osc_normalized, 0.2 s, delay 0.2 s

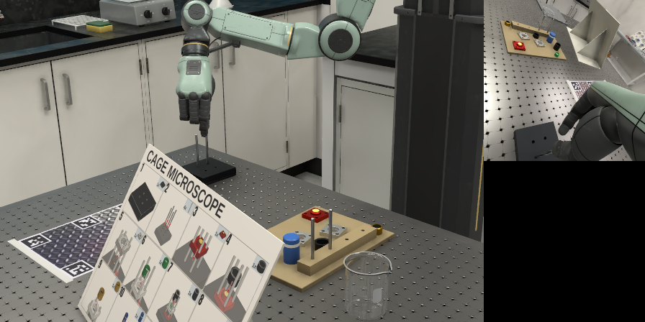R 481 -260 125, -7 -6 -100, 74 67 -9, 3, tips 19 40 149, 21 72 151, 8 52 85, -13 49 78. Camera 1519 1018 660, -63 -69 -36, -73 68 -3

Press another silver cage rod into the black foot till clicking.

[-0.001, 0.005, -0.028, 0.000, 0.000, 0.000, 0.94, 0.000, 0.000, 0.000, 0.000, 0.000, 0.000, -0.006, -0.001, 0.014, 0.000, 0.000, 0.000]
